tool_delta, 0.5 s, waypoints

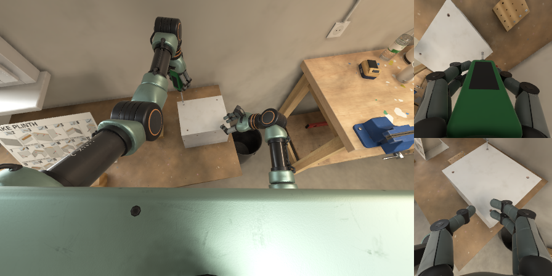R 84 678 390, -63 70 35, 49 0 87, 25, tips 0 -22 146, 12 21 146, -12 21 147. L -122 580 531, -1 100 0, -82 -1 57, 35, tips 0 26 145, 12 -26 146, -12 -26 146. Base. Camera 897, 0 91 42, 100 0 0

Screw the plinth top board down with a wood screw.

R500500500500500500501t500500500i500500500m500500500 L500500509500500500485t500458476i500535485m500536484 B500500500
